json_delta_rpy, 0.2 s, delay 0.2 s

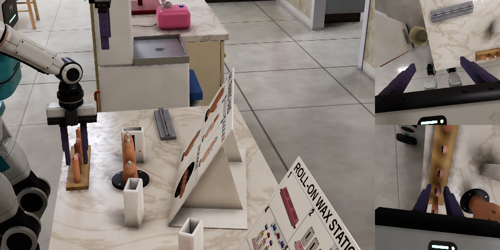R 362 -416 55, 0 0 -100, 100 4 0, 36. L 441 -4 276, 0 0 -100, 0 -100 0, 128. Base. Camera 559 -1841 802, 7 91 -42, 100 -8 -1

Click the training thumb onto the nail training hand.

{"right": {"grip": 0.00}}
